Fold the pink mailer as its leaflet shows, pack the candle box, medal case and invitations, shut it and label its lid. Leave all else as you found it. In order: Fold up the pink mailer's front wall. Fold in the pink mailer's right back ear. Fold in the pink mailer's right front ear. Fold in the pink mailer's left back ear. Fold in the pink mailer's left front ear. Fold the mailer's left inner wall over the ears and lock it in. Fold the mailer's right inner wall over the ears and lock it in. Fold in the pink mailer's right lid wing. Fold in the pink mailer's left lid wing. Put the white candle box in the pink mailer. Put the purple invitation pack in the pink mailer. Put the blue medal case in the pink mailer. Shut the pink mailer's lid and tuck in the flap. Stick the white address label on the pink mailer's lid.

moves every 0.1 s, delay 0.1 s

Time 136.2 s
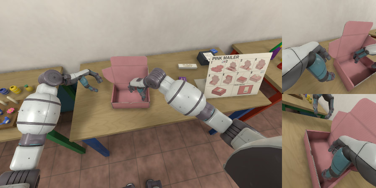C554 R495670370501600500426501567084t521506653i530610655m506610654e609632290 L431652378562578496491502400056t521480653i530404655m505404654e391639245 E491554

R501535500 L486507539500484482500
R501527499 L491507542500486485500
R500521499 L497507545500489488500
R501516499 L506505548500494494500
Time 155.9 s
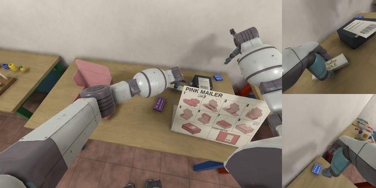C554 R661638419497598519599500515075t522510653i530606655m506606655e639605290 L570683399507600498465500406039t521473653i530413654m505412654e460604317 E491554

hold
hold
hold
L495481501
L490463501e479486510
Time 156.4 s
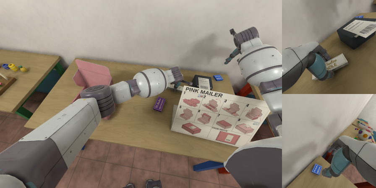C554 R661638419497598519599500515075t522510653i530606655m506606655e639605290 L570683398507600498465500406039t521473653i530414654m505412654e460604317 E491554

L484453500e472481512
L478456494e467484509
L467465483e455492503
L458476471500500501500e445498496
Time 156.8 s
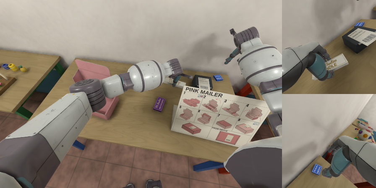C554 R661638419497598519599500515075t522510653i530606655m506606655e639605290 L564666398507600498465501406039t521473653i530414654m505412654e449599320 E491554

L451489462e441503489
L449493459499500502500e441504485
L448496458e442503482
L448497458499500502500t503482496e443502479
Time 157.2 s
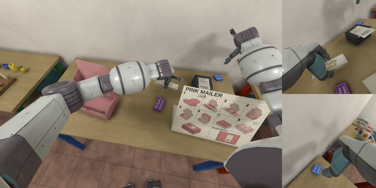C554 R661638419497598519599500515075t522510653i530606655m506606655e639605290 L545659384506600499465501406039t521473653i530414654m505412654e425599316 E491554

L448497458e444500477
L449497457499499502500e446498474
L449498457e448497472
L448496458e448494470
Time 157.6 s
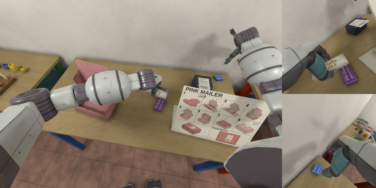C554 R661638419497598519599500515075t522510653i530606655m506606655e639605290 L524657366504600500466501406039t522473653i530413654m505412654e401600306 E491554

L448497457499500502500e449493467
L448497457e450492464
L449497457e451489461
L448498458499499502500e452487458
